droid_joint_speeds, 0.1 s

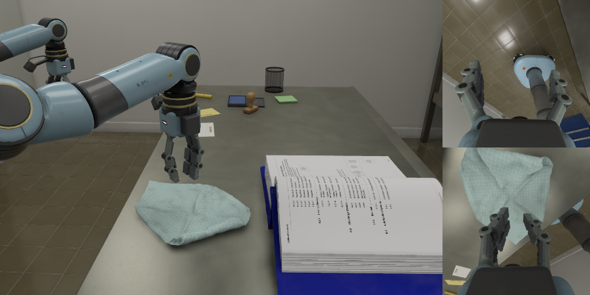R joints 4 34 96 34 -99 106, 386 -431 100, 0 0 -100, -98 22 0, 26. L joints 23 0 79 0 -102 0, 501 241 92, 0 0 -100, 0 -100 0, 104. Torso joints 687. Camera -109 -965 478, 69 60 -40, 65 -76 0

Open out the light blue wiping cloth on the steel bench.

[-0.04, -0.20, -0.35, -0.22, 0.33, -0.24, 0.69, 0.00, 0.01, -0.01, 0.01, 0.01, 0.00, 0.00, 0.000]
